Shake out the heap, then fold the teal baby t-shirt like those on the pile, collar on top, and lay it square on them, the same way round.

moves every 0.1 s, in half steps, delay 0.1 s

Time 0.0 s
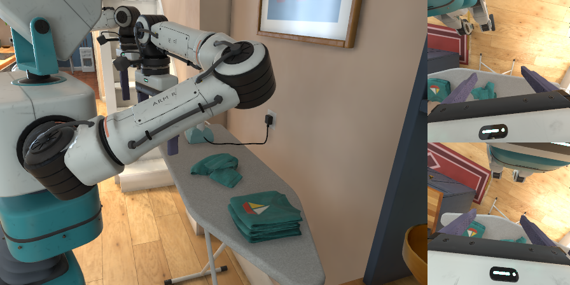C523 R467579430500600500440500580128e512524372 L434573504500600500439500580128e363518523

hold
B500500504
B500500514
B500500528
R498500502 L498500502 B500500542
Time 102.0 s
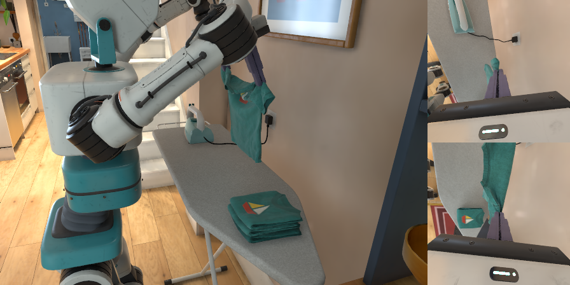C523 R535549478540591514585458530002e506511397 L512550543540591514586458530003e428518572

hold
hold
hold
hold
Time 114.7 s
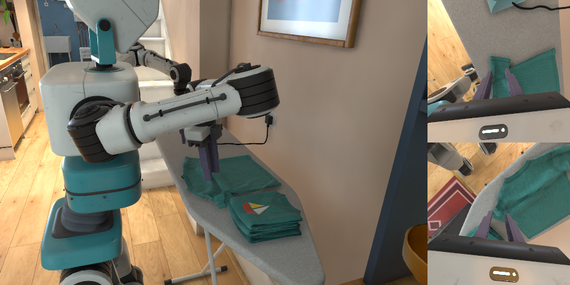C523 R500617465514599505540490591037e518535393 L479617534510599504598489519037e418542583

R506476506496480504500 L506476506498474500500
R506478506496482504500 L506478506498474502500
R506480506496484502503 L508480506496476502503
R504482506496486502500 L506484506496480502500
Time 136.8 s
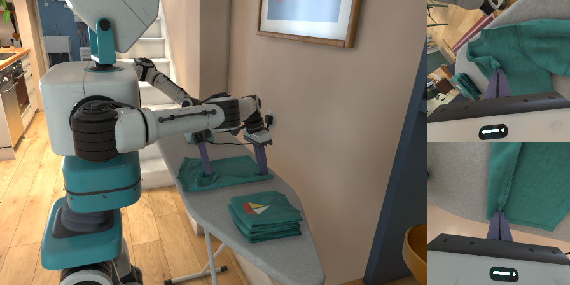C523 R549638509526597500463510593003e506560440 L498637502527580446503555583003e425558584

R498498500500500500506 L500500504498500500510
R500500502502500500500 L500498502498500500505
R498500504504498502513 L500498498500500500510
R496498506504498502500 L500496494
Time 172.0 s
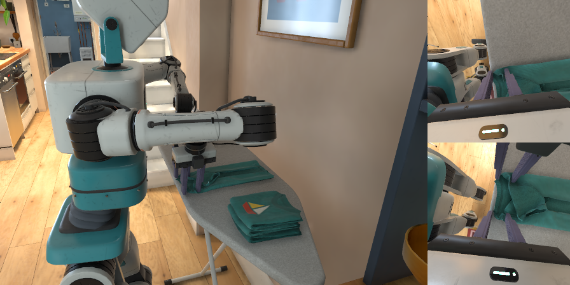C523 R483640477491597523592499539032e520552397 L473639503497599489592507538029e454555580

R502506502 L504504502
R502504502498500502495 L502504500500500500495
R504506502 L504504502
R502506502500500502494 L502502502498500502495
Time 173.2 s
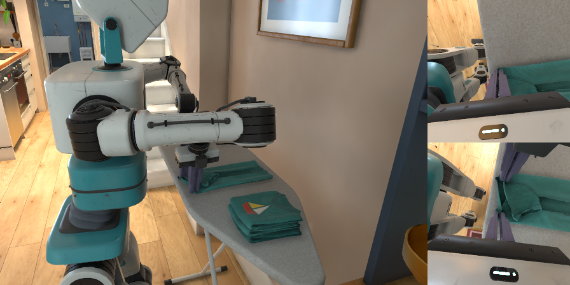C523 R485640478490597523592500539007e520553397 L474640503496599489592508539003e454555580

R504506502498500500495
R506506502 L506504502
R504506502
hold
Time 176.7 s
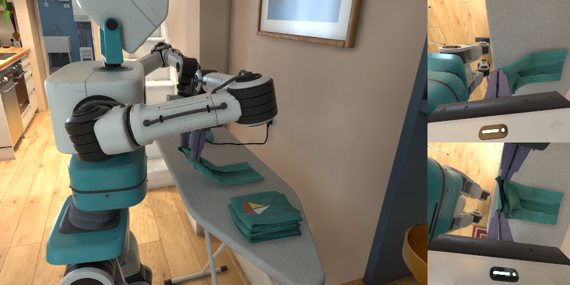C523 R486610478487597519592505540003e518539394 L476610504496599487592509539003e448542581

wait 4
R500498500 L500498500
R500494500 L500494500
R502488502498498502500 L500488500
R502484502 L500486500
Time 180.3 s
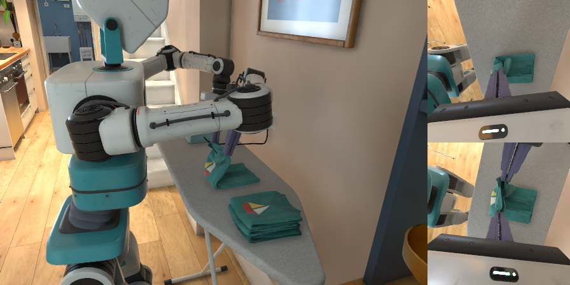C523 R514612490476596516589515543003e519549406 L503612515490598481591517537003e455547579

R528526513500498504500 L528524513
R526526511 L528524511498500500500
R526526511500500502500 L526524511498500500500
R526524511 L524524511498500502500
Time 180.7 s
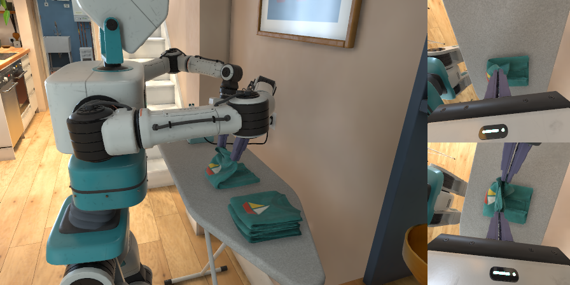C523 R520618493473595516588518544003e518553411 L510618518488597480592518536003e458549577

R522522509500500502500 L524522509
R520520509500500502500 L520520507
R516516507500500502500 L516516507500500500500
R512514506 L512514506
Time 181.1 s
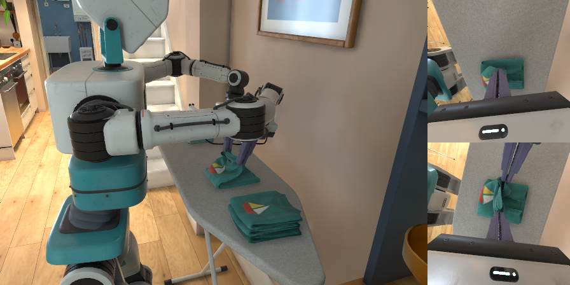C523 R526623495471594516588520544003e517556415 L515623520487597480591520536003e461551576

R510510504500500502500 L510510504
R506506502 L506506502500500500500
hold
hold
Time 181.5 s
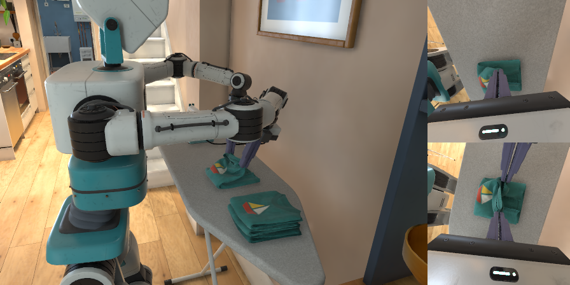C523 R527625496470594516587520544003e517558417 L516624521487597480591520536003e462552575

L500500500
R502500500
hold
hold
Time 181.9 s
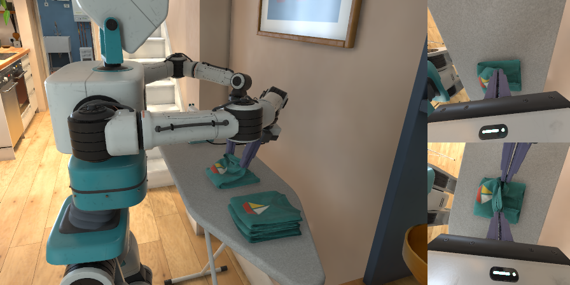C523 R527625496470594516588520544003e517558417 L516624521487597480591520536003e462552575

hold
R502502500 L502502502498500502500
R504504500 L504504502
R508508502500500502500 L508508502498500504500
R510510502 L512510502496500506500
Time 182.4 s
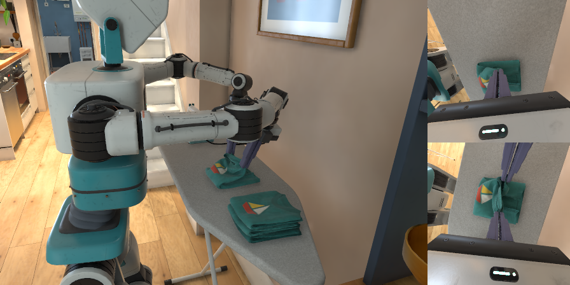C523 R528625496470594516587520544003e516558418 L517625521486597479591521535003e463553574

R512512504 L514512504496502506500e518502487
R514512504502498502500 L514512504496502506500
R514514504 L514514504496500506500
R514514504 L514516506496500506500
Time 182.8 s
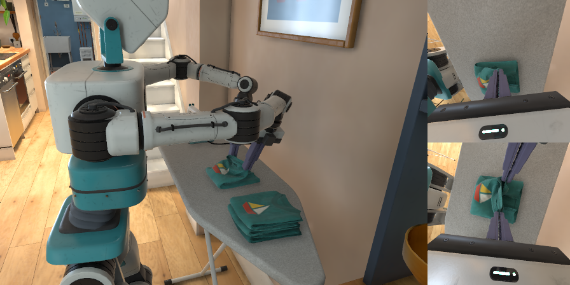C523 R531628497468593517587521545003e515560420 L520628522481595476590527534003e467554571

R512514504 L512514504496502506500
R510512502 L510512504496502506500
R508512500 L510512502496500506500
R506512502502500502500 L508512502498500506500
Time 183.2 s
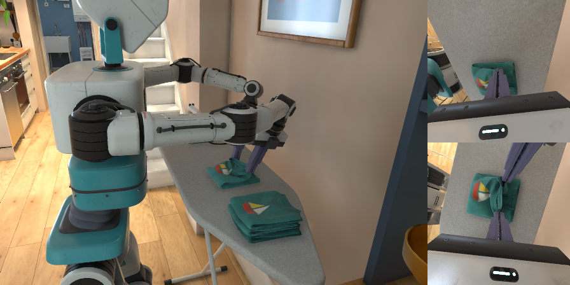C523 R533631497468593517587521545003e514562423 L523631523476593473589533532003e471557568

R504512502 L506510502498502506500
R504512502 L506512502498502506500
R506512502 L504512502498500506500
R506512500 L504510502498500506500
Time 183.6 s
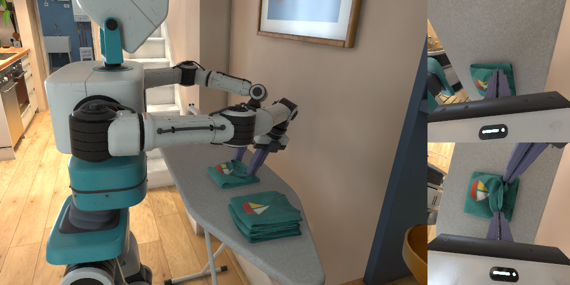C523 R534634498467593518586522545003e513564425 L524633523471591472587538531003e474559565

R504510500502500500500 L504510502498502504500
R502508500 L504508500498502504500
R502506500 L504506500498500504500
R502504502 L502504500
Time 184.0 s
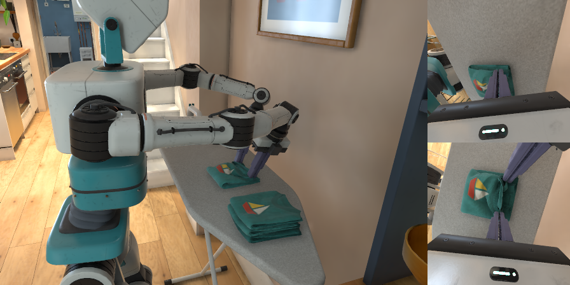C523 R535636498467593519587521545003e513565425 L525635523467590470586542530003e476561563

L500502502
hold
hold
hold
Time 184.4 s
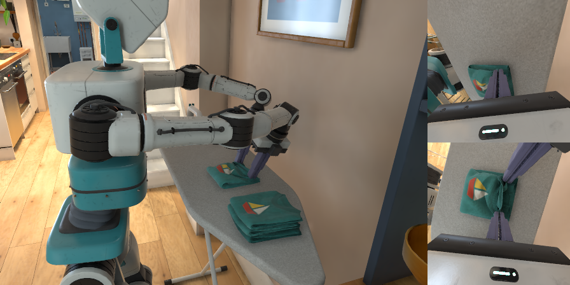C523 R535636498467593519587521545003e513565425 L525635523467589470586542530003e476561563

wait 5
L502500500
R502502500500502500500
R504502500500502498500 L504502502
R506502500502502498500 L506502502
R506500502502502498500 L506500502
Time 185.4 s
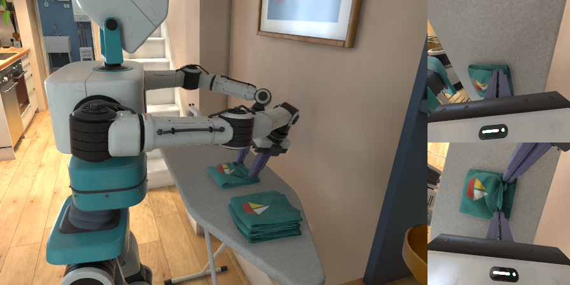C523 R536636498469593519587520545003e513565424 L526636524467589470586542530003e477561562

R506500502502502496510 L506500502500500500505
R508500502502502496505 L506502504
R508500502500500498511 L506502504502500498511
R508502504500500498500 L508500502502500496500
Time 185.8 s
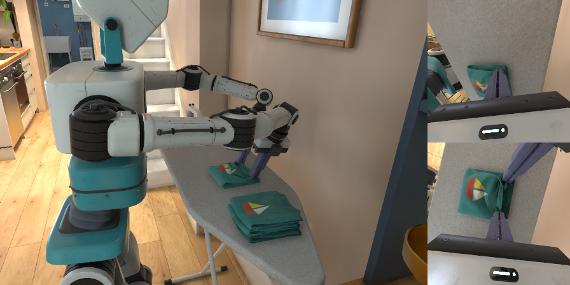C523 R538636498471593521588517543013e514565424 L527636524467589470586542530003e477561561

R506500504502502496508 L508500504502500496519
R508500502 L508500502
R508500502 L506500502502500498500
L504500502
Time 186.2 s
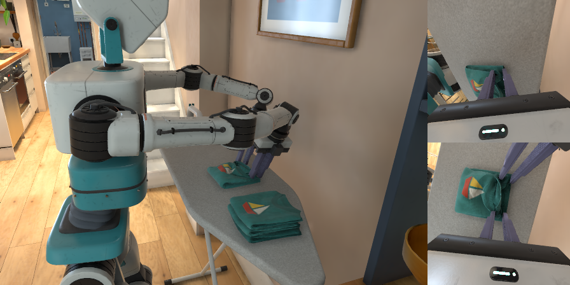C523 R539636499473594522589516543021e513565424 L529636525469591471587539530022e478561561

R502500502
R504500502500500498500 L504498500
R506500504502500496500 L506498502500500498500
R508498504502502496500 L508498504
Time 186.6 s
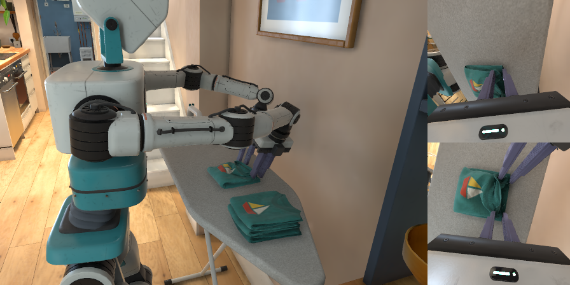C523 R540636500474594522589514543021e513565424 L530635525470591472587538530022e478561561

R510496504502502496500 L510498506502498498500
R510496504502502494500 L510496504502498496500
R510496504502502494500 L510494504502500496500
R508494504502502496500 L508494504502500496500
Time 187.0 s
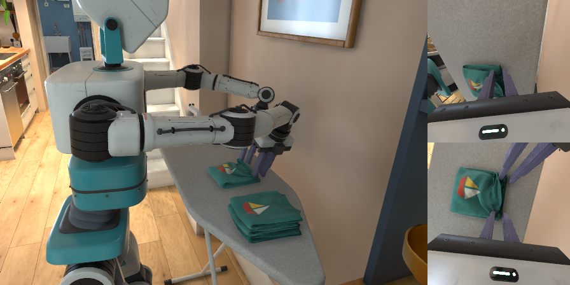C523 R542636500478595524590511542021e514564423 L531635526472592472588536532022e478560560

R506494502502500498503 L506496502502500496503
R504492500 L502494502502498494500
R500490500500500500506e500498498 L500490502502498494506e490484512
R498486498e502488492 L498486502502500494500
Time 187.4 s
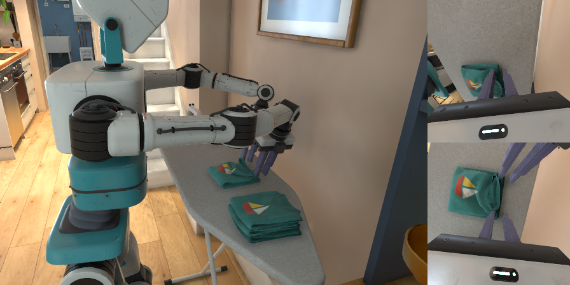C523 R543634500479595525590509542028e514563422 L533633526476593473589533533024e477558562

R500484496500500500503 L500482502502500494503
R502480496 L498480502504498494500
R500476498500500500504 L500478502504498494503
R498476498 L500480502502500494500
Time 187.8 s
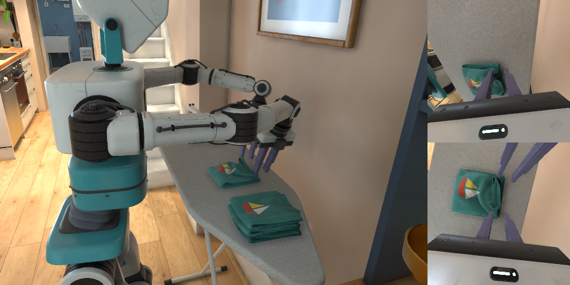C523 R543629500479595525590509542034e515560421 L532629527481595476590527534034e474555565

R498480498 L498482502502500494503
R500482500 L498482502502498494500
R500482500500500500505 L500484502502498494500
R500488500 L500490502502500496500
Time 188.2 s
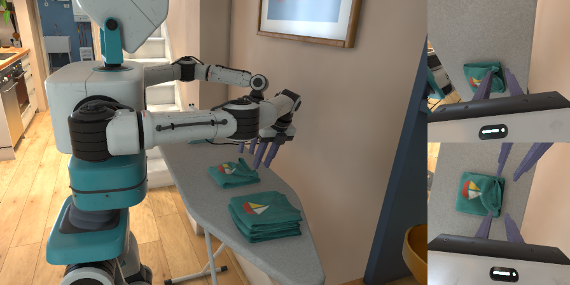C523 R543625500480595525591509541039e515558420 L532625527486596477591522535037e471553568

R500494498 L500494502
L500496500
R500498500 L500498500500500500503
hold
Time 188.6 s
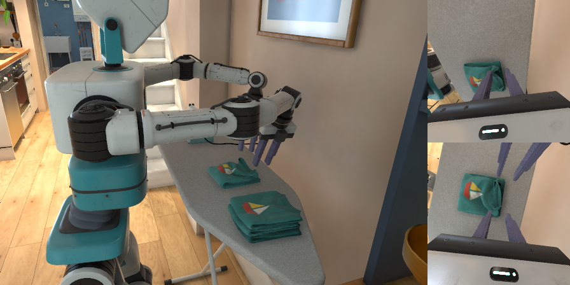C523 R543624499480595525591509541039e515557420 L532624528487596477591521535037e471553568

hold
hold
hold
hold
R498500498 L498500498
